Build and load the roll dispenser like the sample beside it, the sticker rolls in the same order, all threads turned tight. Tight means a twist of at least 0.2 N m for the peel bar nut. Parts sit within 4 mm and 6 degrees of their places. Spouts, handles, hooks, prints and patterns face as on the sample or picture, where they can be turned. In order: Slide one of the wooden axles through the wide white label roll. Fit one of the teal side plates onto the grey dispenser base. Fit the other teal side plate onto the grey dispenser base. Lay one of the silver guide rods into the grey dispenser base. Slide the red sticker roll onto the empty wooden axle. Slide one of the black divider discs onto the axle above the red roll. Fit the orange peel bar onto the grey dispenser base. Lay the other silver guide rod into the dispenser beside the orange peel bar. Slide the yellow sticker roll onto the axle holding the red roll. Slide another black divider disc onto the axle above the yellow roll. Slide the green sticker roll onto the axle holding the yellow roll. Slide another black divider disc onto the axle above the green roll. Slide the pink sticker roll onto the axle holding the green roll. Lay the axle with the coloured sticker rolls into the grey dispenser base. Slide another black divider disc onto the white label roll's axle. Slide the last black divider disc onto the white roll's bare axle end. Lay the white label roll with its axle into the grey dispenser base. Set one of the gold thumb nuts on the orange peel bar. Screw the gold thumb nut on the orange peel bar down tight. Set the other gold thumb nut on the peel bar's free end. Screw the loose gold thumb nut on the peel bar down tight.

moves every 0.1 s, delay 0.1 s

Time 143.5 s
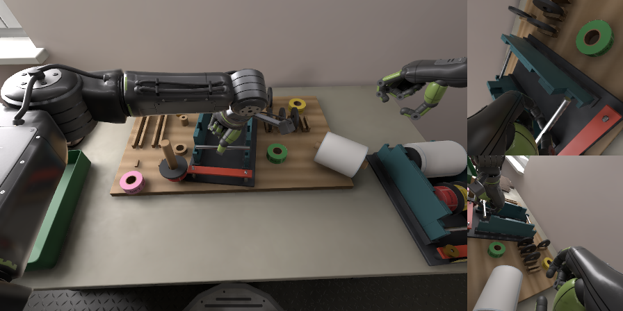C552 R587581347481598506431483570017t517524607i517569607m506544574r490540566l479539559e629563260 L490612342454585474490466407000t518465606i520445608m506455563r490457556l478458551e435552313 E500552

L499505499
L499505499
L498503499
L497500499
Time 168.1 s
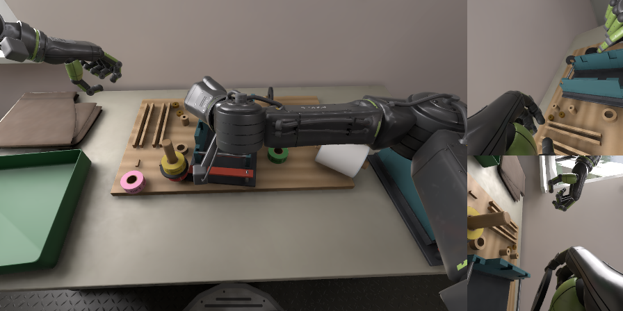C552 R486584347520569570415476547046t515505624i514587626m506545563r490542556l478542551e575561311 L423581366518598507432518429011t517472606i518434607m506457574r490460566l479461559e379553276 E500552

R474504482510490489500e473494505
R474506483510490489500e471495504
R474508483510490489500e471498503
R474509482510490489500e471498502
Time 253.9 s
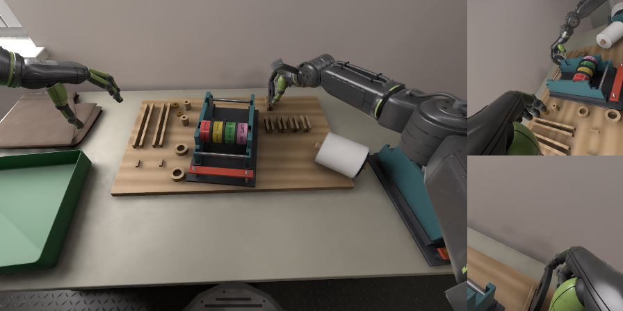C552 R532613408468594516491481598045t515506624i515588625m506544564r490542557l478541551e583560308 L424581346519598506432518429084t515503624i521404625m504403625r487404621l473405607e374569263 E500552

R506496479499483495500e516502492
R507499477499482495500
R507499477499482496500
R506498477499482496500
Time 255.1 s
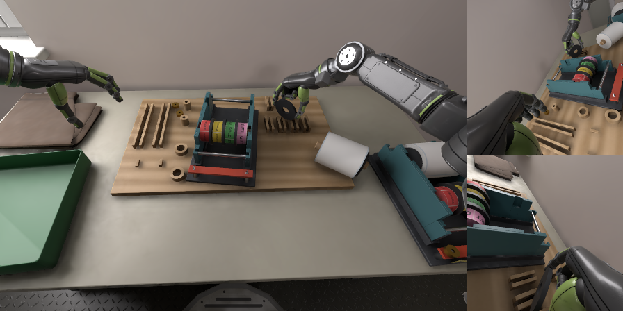C552 R540611380488599493422495562045t515506624i515588625m506544563r490542556l478541551e597562302 L424581346519598506432517429084t515503624i521404625m504403625r487404621l473405607e374569263 E500552

R506500482499482495500e498497502
R505500483498482495500
R505500484498482495500
R505501485499483495500
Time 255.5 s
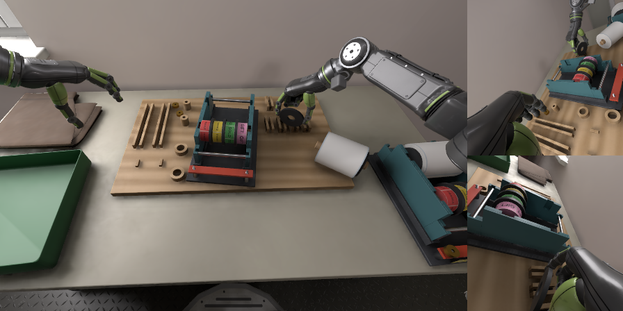C552 R542611373498599489408502540045t515506624i515588625m506544563r490542556l478541551e596561302 L424581346519598506432517429084t515503624i521404625m504403625r487404621l473405607e374569263 E500552

R505501485499483495500
R505501486498482495500
R505501488498482495500
R505502489499483495500
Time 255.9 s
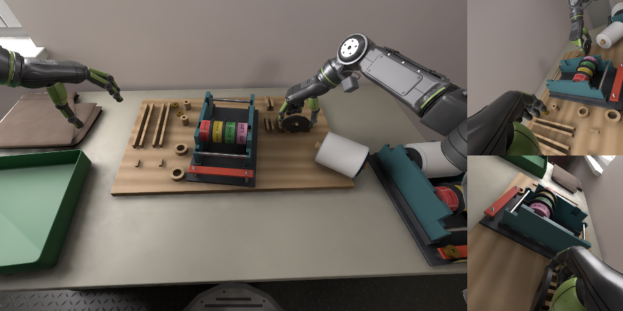C552 R545612367508599488401510514045t515506624i515588625m506544563r490542556l478541551e593560304 L424581346519598506432517429084t515503624i521404625m504403625r487404621l473405607e374569263 E500552

R506502490499483494500
R506502490498482494500
R505502491498482495500
R505503492499482495500e488495507
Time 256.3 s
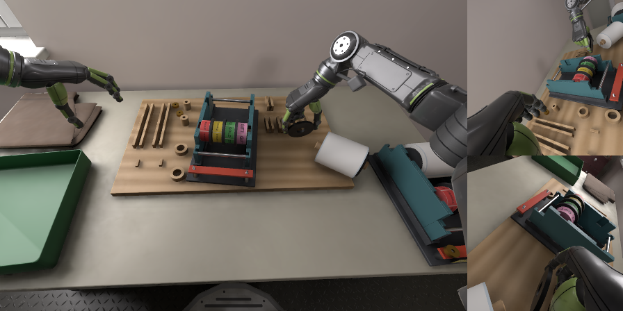C552 R548614363520597489403518487045t515506624i515588625m506544563r490542556l478541551e589560306 L424581346519598506432517429084t515503624i521404625m504403625r487404621l473405607e374569263 E500552

R505503493499483495500
R505503493499483495500
R505503493499482495500
R506503493499482495500
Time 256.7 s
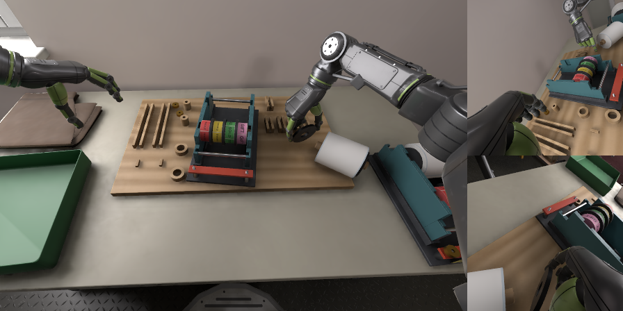C552 R550615360529596495411525462045t515506624i515588625m506544563r490542556l478541551e585558308 L424581346519598506432517429084t515503624i521404625m504403625r487404621l473405607e374569263 E500552

R506503494498483495500
R505503494498483494500
R505503493499482495500
R506504493499482495500
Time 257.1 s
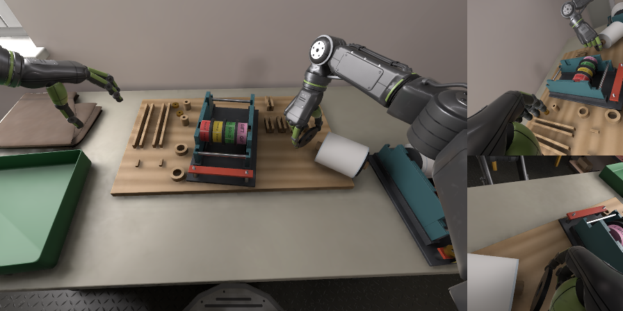C552 R553617358537593501427530439045t515506624i515588625m506544563r490542556l478541551e582558309 L424581346519598506432517429084t515503624i521404625m504403625r487404621l473405607e374569263 E500552

R506504493499483495500
R505503493499483495500e497497501
R505502494499486496500e498497501
Re498498501
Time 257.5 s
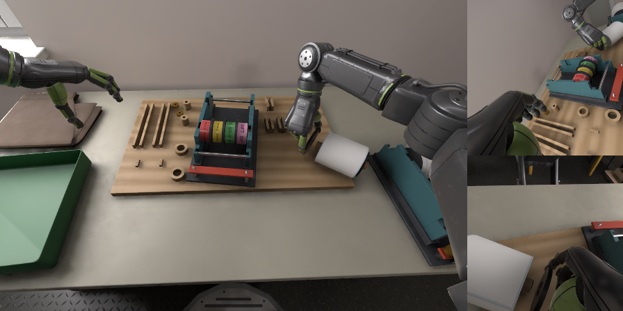C552 R555619357542590509445534424045t515506625i515588625m506544563r490542556l478541551e581558309 L424581346519598506432517429084t515503624i521404625m504403625r487404621l473405607e374569263 E500552

hold
hold
hold
R503501498
R505502498
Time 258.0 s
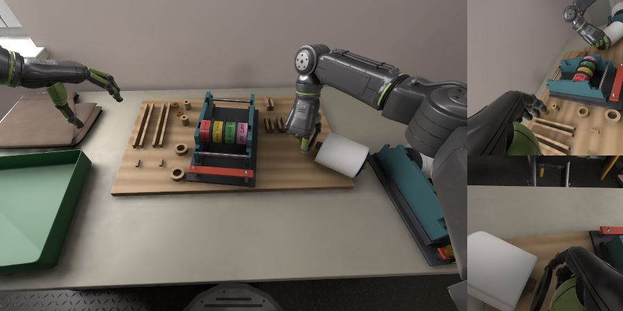C552 R555619356543590511450534421045t515506625i515588625m506544563r490542556l478541551e581557310 L424581346519598506432517429084t515503624i521404625m504403625r487404621l473405607e374569263 E500552

R506501497
R506500496
R506499496
R506499496
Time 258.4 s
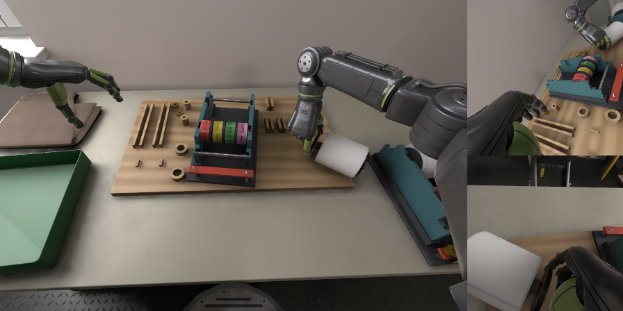C552 R558620355543590511450534421045t515506625i515588625m506544563r490542556l478541551e584558309 L424581346519598506432518429084t515503624i521404625m504403625r487404621l473405607e374569263 E500552

R505499496
R505499496
hold
hold
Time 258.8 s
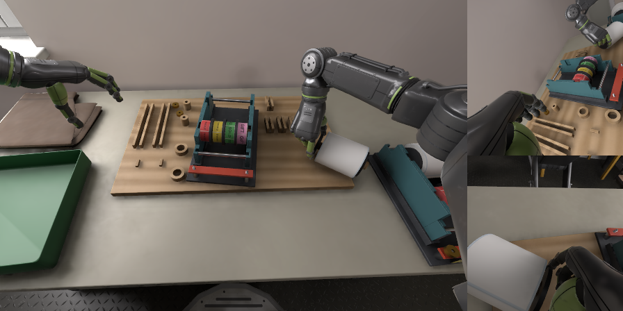C552 R559620354543590511450534421045t515506625i515588625m506544563r490542556l478541551e586558308 L424581346519598506432518429084t515503624i521404625m504403625r487404621l473405607e374569263 E500552

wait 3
Rt500507500i500493500
Rt499500500i500499500
Rt500498500i500502500
Rt500496500i500504500
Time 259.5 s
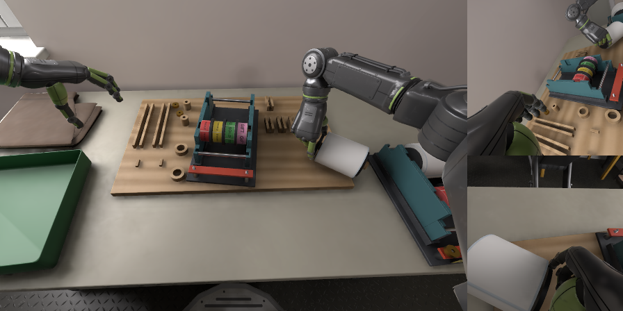C552 R559620354543590511450534421047t514504624i515589625m506544563r490542556l478541551e586558308 L424581346519598506432517429084t515503624i521404625m504403625r487404621l473405607e374569263 E500552

Rt500494500i500507500m500499503r500499502l500499501
Rt500495500m500500506r501497503l500499504
Ri500503500m500500506r500499506l500499503
Rm500500506l501499506
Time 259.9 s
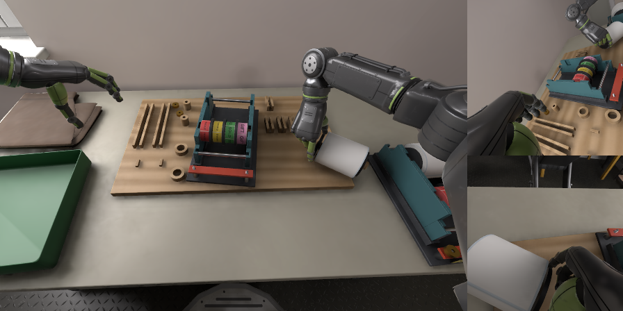C552 R559620354543590511450534421056t515498624i515596625m506544568r490540560l478540554e586558308 L424581346519598506432517429084t515503624i521404625m504403625r487404621l473405607e374569263 E500552

Rm500500505r500500503l501499504
Rr500500502l501499504
R499499502m500500502r500500502
R497498507r500500502
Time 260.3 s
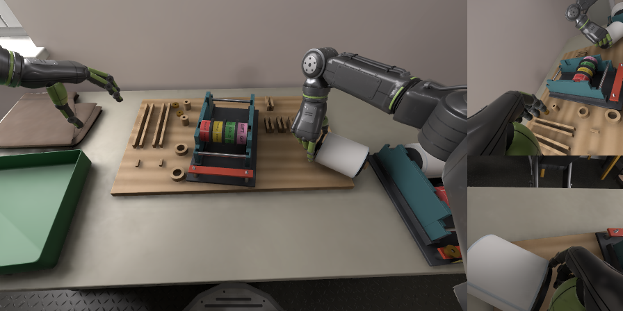C552 R559620354543590511450534421056t515498624i515596625m506544573r490540564l479539559e585558308 L424581346519598506432517429084t515503624i521404625m504403625r487404621l473405607e374569263 E500552

R499496511m500500501r500500502
R505493514r500500502
R510493511
R510496503
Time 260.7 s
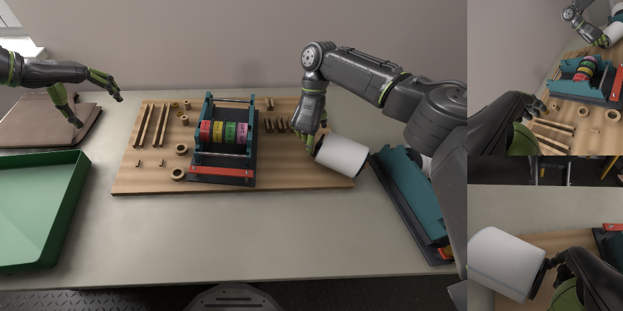C552 R560618359543590511450534421056t515498624i515596625m506544574r490540566l479539559e581557310 L424581346519598506432517429084t515503624i521404625m504403625r487404621l473405607e374569263 E500552

R507498498
hold
R500496499
R499490500
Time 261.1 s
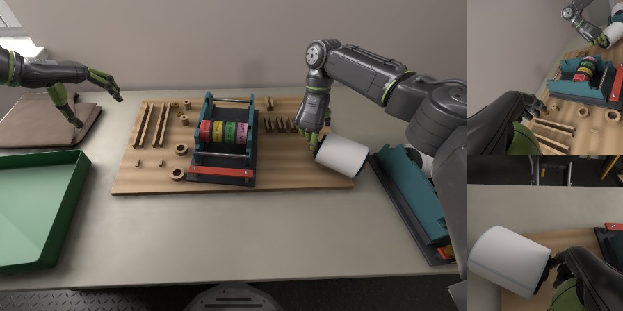C552 R562617360543590511450534421056t515498624i515596625m506544574r490540566l479539559e581557310 L424581346519598506432518429084t515503624i521404625m504403625r487404621l473405607e374569263 E500552

R498482501
R497476501
R497476501
R497480501
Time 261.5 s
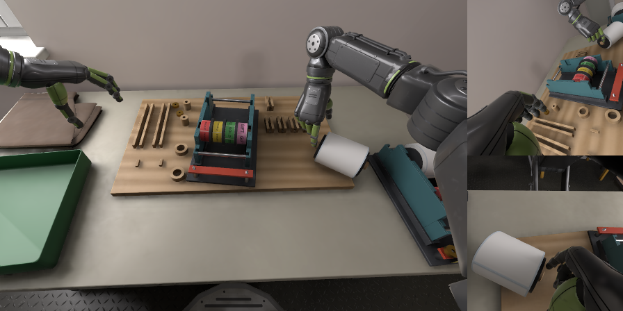C552 R560608361543590511450534421056t515498624i515596625m506544574r490540566l479539559e580553310 L424581346519598506432518429084t515503624i521404625m504403625r487404621l473405607e374569263 E500552

R499487500
R500494500
hold
R501499499
